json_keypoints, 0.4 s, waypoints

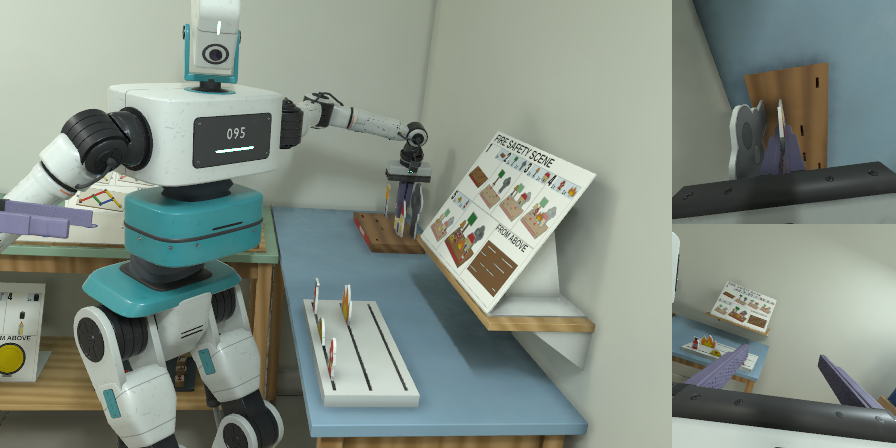R 276 -421 344, 70 71 -7, 71 -68 21, 128. L 68 788 96, -15 14 -98, -69 -73 0, 4. Base. Camera 1070 -884 639, -57 77 -29, 78 62 9
{"right": {"points": [192.1, -506.4, 352.6, 223.8, -371.2, 328.7, 328.4, -471.2, 359.7]}, "left": {"points": [85.6, 770.6, 213.9, 59.4, 778.7, 96.4, 76.1, 796.4, 96.4]}, "base": [0.0, 0.0, 0.000]}

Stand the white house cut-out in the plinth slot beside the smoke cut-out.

{"right": {"points": [191.3, -506.6, 352.5, 223.4, -371.4, 328.6, 327.7, -471.7, 359.7]}, "left": {"points": [85.4, 770.6, 209.1, 60.6, 780.2, 91.7, 74.6, 795.0, 91.7]}}
